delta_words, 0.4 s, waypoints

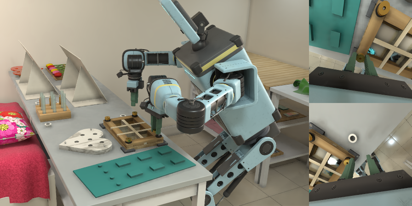R -81 640 1777, 1 100 0, 23 0 97, 36. L 26 658 1482, -1 100 -1, -59 0 81, 24. Base. Camera 727, 1 34 94, 100 -3 0

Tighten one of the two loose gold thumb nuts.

R right 4 down 4 near 43 ccw 28 L right 0 tipaway 0 close 24 B500500500
